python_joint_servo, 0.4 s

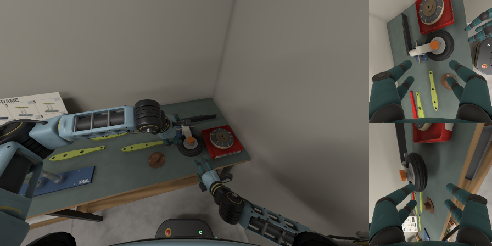R joints -7 46 -57 130 -34 -49 -115, 367 -77 898, 78 32 -53, -49 -20 -85, 58, tips 19 -37 131, 19 37 131, -19 37 131, -19 -37 131. L joints 78 40 -81 124 -122 78 -96, 456 39 1065, 44 -25 -86, -90 -5 -44, 70, tips 19 43 132, 19 -43 131, -19 -42 131, -19 42 131. Torso joints 784. Base. Head 0 48. Camera 132 0 1483, 67 0 -74, 0 -100 0
right.servo_j([-0.126, 0.808, -0.990, 2.264, -0.586, -0.855, -2.006])
right.gripper.move(0.058)
right.move_thumb(0.019, -0.037, 0.131)
right.move_index(0.019, 0.037, 0.131)
right.move_middle(-0.019, 0.037, 0.131)
right.move_ring(-0.019, -0.037, 0.131)
left.servo_j([1.358, 0.702, -1.419, 2.171, -2.123, 1.358, -1.679])
left.gripper.move(0.070)
left.move_thumb(0.019, 0.043, 0.132)
left.move_index(0.019, -0.043, 0.131)
left.move_middle(-0.019, -0.042, 0.131)
left.move_ring(-0.019, 0.042, 0.131)
torso.move(0.784)
base.move(0.000, 0.000, 0.000)
head.move(-0.001, 0.837)

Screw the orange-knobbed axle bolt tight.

finish()
